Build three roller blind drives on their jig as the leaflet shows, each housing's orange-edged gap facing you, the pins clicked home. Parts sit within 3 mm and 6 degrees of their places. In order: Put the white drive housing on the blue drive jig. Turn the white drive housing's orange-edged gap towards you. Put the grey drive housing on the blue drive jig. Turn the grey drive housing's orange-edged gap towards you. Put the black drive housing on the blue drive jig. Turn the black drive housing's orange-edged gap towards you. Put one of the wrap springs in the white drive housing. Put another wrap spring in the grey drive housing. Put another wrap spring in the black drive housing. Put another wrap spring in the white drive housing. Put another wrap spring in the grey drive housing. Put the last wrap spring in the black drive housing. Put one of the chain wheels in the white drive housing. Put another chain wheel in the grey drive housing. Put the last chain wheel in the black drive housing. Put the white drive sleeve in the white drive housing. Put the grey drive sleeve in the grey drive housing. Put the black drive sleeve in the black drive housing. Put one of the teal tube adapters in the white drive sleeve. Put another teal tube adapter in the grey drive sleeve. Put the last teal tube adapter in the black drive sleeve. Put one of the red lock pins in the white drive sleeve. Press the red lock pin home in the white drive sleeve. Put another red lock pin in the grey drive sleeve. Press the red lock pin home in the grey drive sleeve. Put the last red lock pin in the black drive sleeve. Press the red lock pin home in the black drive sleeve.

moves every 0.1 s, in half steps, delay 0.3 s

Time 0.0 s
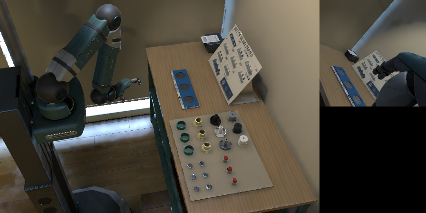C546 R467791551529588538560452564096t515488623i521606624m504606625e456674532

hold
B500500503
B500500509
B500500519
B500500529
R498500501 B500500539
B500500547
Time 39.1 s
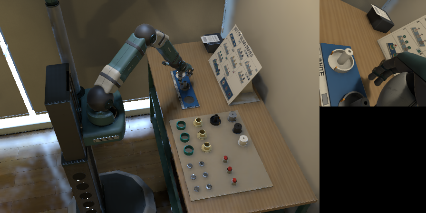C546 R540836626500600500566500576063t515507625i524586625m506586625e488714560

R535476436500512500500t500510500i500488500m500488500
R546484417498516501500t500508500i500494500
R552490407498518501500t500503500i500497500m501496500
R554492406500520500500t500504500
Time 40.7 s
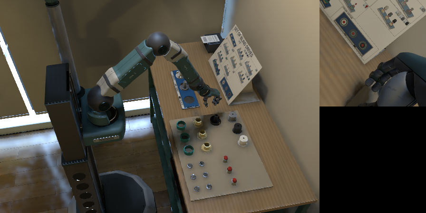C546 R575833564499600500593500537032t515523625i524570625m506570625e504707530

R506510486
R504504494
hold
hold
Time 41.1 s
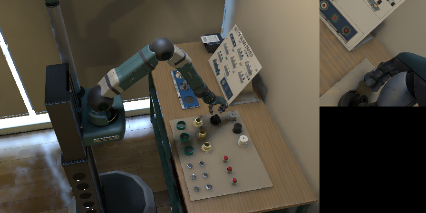C546 R579836555500600500595500531032t515523625i524570625m506570625e507709527

R499518498t500506500i500496500m500495500
R498534496
R501534497t500506500i500496500m500495500
R502522499t500505500i500496500m500495500
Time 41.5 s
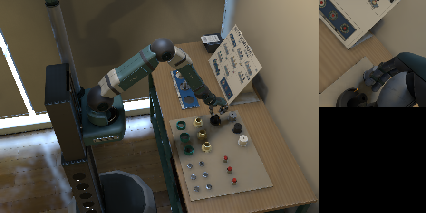C546 R580836555500600500595500531031t515524625i524570625m506570625e508710527

Rt500505500i500496500m500495500
R498504501t500505499i500496500m500495500
R500500500t500500499i500496500m500495500
Ri500495500m500500499
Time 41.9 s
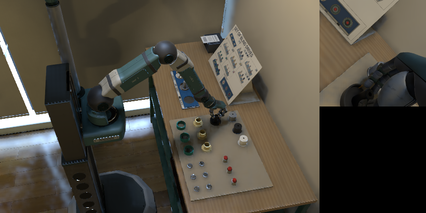C546 R579842555500600500595500531018t515531625i524564625m506563625e510714528

Rt500505499i499499500m500498499
Rt501513497i499498499m500497498
Rt501514496m500495498
R500498500t501512497i499496498
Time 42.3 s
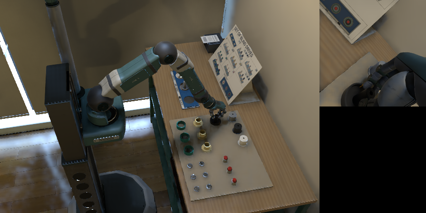C546 R579842555500600500595500531015t515530624i524560626m506561625e510714528

R500492500t501510497i499495498
R498482501
R491468509500498500500
R482458522500494500500
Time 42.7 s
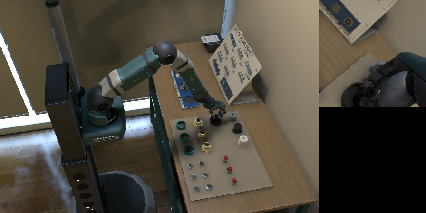C546 R579842555500600500595500531012t515534624i524562625m507561625e510714528

R465456546500488500500
R448466566500484500500
R438478578500482500500
R435488581500480500500m499494498
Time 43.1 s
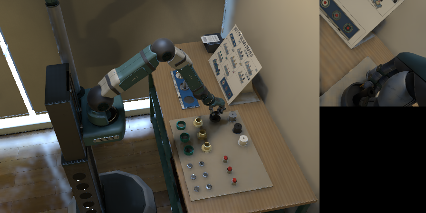C546 R577835558500600500594500534012t515534624i524562625m507561625e505707529

R434496584500480500500
R434500584501480502500
R434502584501480502500m500495498
R435506581500480500500t501512497i499494499m500494498
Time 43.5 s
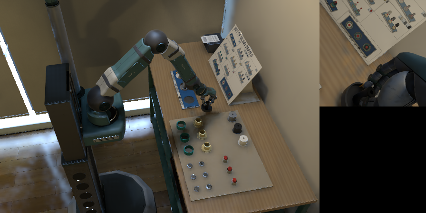C546 R564831573501600500589500546012t515534624i524562625m506560625e498703536

R442512573500482500500t500511497i499495499
R453514559500486500500
R468516540500490500500t500510497m500495497
R482516522
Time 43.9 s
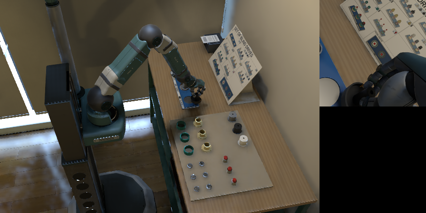C546 R551832589500600500581500559012t515534624i524562625m506560625e493704544

R492512511
hold
R498500501500500500500
R498498501
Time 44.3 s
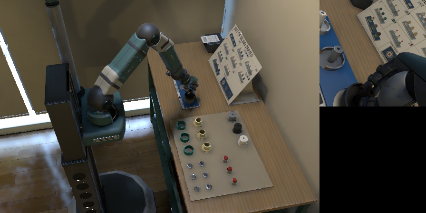C546 R546835596500600500577500564012t515534624i524562625m506560625e493706548

R498500501
R497514499
R499526498
R499526498
R500518500
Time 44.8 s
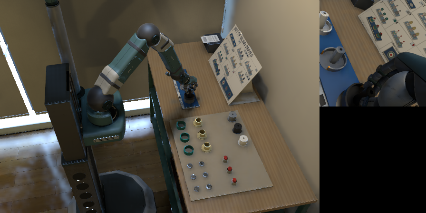C546 R545836597500600500577500564012t515534624i524562625m506560625e493706548

R500512500
R500508500
R500506500
R499506498
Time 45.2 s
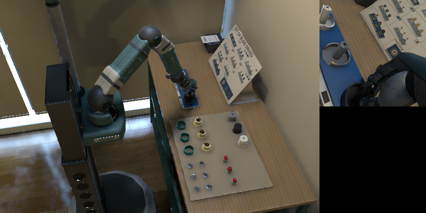C546 R545841597500600500577500564012t515534624i524562625m506560625e495710550

hold
hold
hold
Rt500505499i500497499m500497499
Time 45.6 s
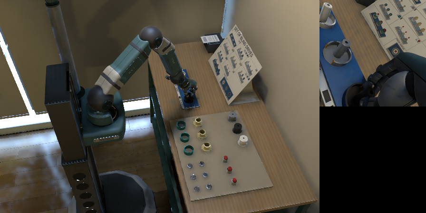C546 R545842597500600500577500564012t515534624i524562625m506560625e495710550

R500498500t499500500i500499500m500499500
R500496500t500498500i500502500m500502500
R504496498t500496500i500505500m500504500
R519500488501504497500t500490500i500511500m500511500
R537504480504508496500t500478500i500520500m500522500
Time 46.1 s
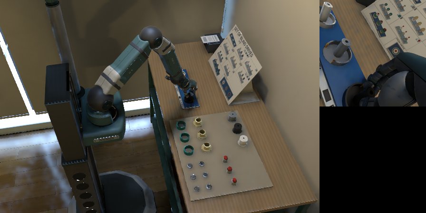C546 R545842597500600500577500564014t515532625i524562626m506561625e495710550

R548506481506510495500t500479500i500519500
R552504492505508493500m500514500
R548502507504504494500
R543502519504502494500
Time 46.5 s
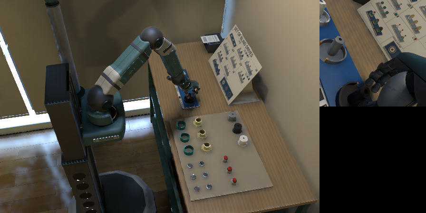C546 R550842594502600502579497561045t515517625i524578626m506577625e498712548

R533504531505498493500
R523504538505496493500
R509502545505494493500
R499504543504494494500
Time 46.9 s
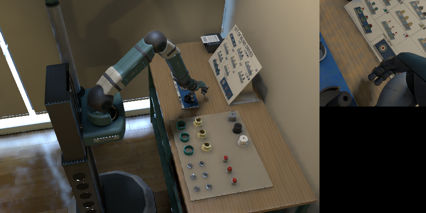C546 R560843597506600505581492558064t515508625i524586626m506586625e501717549

R494516528503496496500
R493526512501498497500
R488520512502496499500
R484506521500496500500
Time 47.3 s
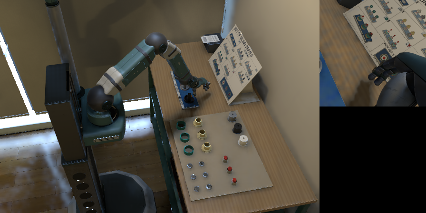C546 R562844605510599508578487561064t515507625i524586626m506587625e500721552

R478500524500494500500
R475500521500494500500
R472500516500494500500
R470500511500496500500t501500500
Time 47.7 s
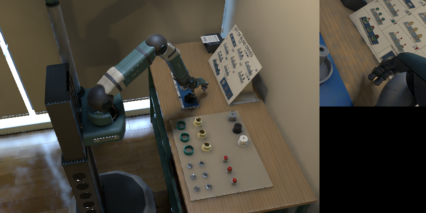C546 R559847609510599509576486563064t515507625i524586626m506587625e500723555

R469500504500496500500
R469500500500496500500
R471500494
R472500489
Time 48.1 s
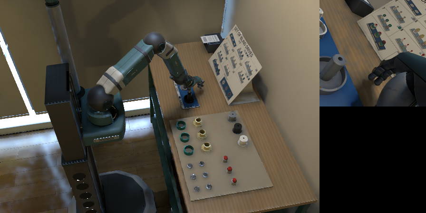C546 R553847612510599509574486566064t515508625i524586626m506587625e497721557

R476500483
R478500478
R485500474
R490500471500502500500
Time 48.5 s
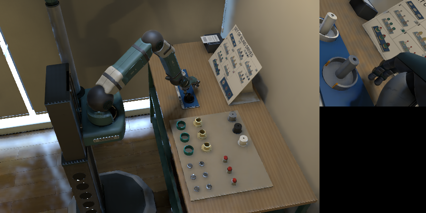C546 R547847610510599510573486567063t515508625i524586626m506587625e496719557

R496500469500504500500
R502500468500506500500
R509500469500506500500
R513500471500506500500
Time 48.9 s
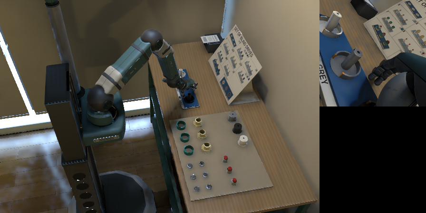C546 R544847604510599509573486567063t516508625i524586626m506587625e496717555

R512500479
R509498487500504500500
R502494495
R497486499498500501500
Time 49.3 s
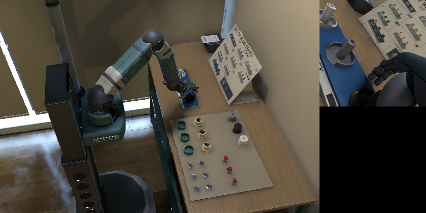C546 R546847598511599509576486563063t516508625i524586626m506587625e498716552

R496470502493498508500
R499456503487498515500
R502452504487500515500
R501462502490500512500
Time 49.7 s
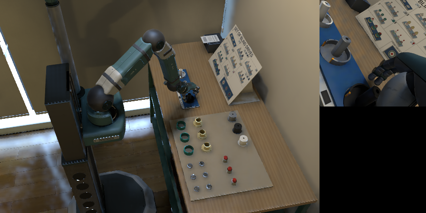C546 R546845597510599508577487563064t516508625i524586626m506587625e496713551

R501478502495500507500
hold
hold
hold
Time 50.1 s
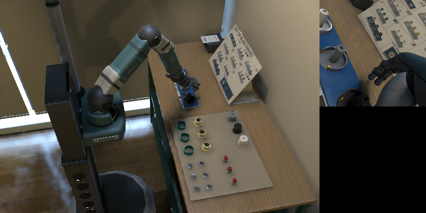C546 R546837597501600500577499564064t516508625i524586626m506587625e493707549

R502496477500504500500t500511500i500489500m500488500
R504492449500508500500
R506492421500514500500t500511500i500489500m500489500
R505494402500518500500t500502500i500499500m500499500
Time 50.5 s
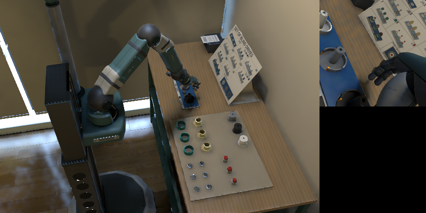C546 R546836597500600500577500564063t516508625i524586626m506586625e493706548

R507496392500520500500t500507499i499496499m500496499
R509498391500520500500t500500499i500498500m500499500
R509500388498522501500t500506499i500494499m500495499
R509498388498522501500t499499500i501500500m500500501
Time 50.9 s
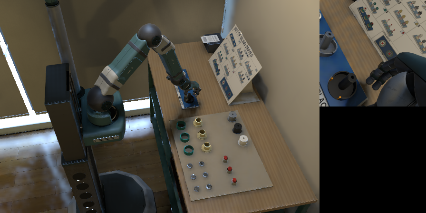C546 R547835580500600500584500555041t516519625i524575626m506575625e495702540

R509498386500524500500i500501500
R509500386500524500500
R509500386498524501500m500501500
R509500388498526501500
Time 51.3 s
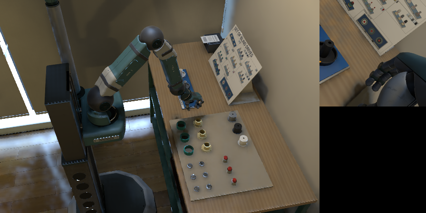C546 R548834558500600500591500541034t515522624i524571625m506572625e497698529

R507502387500526500500
R509502386499526498500
R510502386500528500500
R510504386498528501500
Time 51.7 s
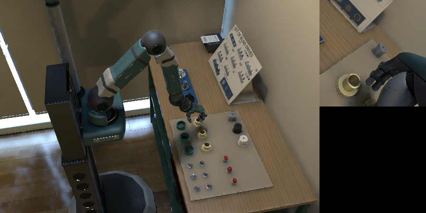C546 R550834536500600500597500524037t515521624i524573625m506573626e499697518

R508506385498528501500
R506510386497528499500
R506514386499526498500
R504518391498526501500
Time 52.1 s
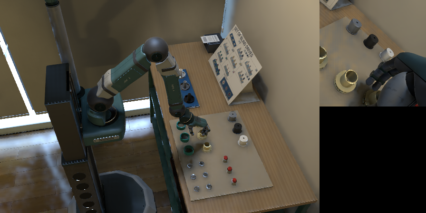C546 R552835514500600501600500504037t515521624i524573625m506573626e501697506

R505522406498522501500
R505524424500518500500
R502526450
R499522471497506499500
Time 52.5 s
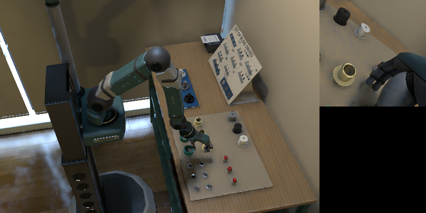C546 R553838492500600501599500485037t515521624i524573625m506573626e503700494

R498514487
hold
R499500498500500500500
hold
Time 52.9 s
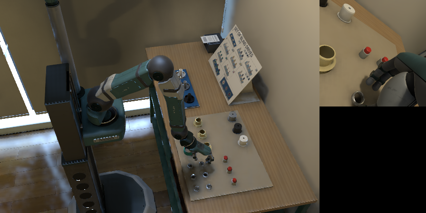C546 R553843483500600500598500478037t515521624i524573625m506573626e506704490

R500502500t500504500i500496500m500494500
R505518506500498500500
R509532509t500504500i500496500m500494499
R506532508500498500500t500504500i500496500m500494499
R502522504i500496500m500495500
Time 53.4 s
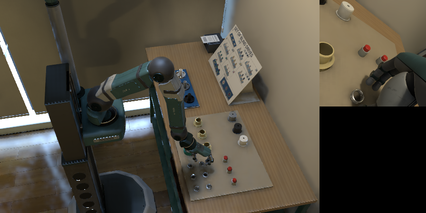C546 R553844483500600500598500478033t515522624i524571625m506570626e507706490

Rt500503500i500496500m500496500
Rt500504500i500496500m500496500
R500500500i500496500m500495500
Rt500499500i500495500m500501500
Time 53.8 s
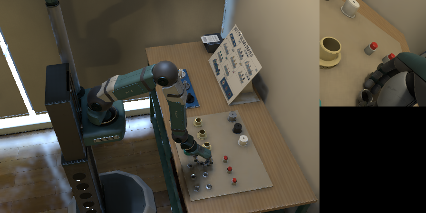C546 R554849484500600500598500479023t515527624i524566625m506564625e510710490

Rt500503499i500499499m500499499
Rt501508498i499498499m500497498
Rt501509498i499499499
Ri499497499
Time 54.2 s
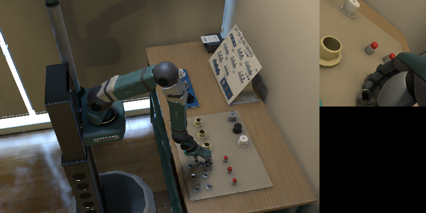C546 R554849484500600500598500479021t515527625i524562626m506562625e510710490

R500492500
R499480503
R499462512500496500500
R497448526500494500500
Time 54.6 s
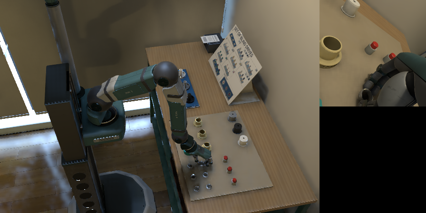C546 R554849484500600500598500479019t515529624i524563625m507562625e510710490

R494442556500486500500
R491444585500480500500
R491458605500474500500
R493470613501472502500t500508498i500496499m500496499
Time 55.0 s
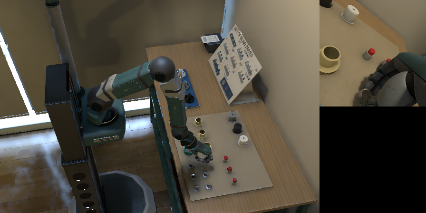C546 R554841488500600500598500482019t515529624i524563625m507562625e504701494

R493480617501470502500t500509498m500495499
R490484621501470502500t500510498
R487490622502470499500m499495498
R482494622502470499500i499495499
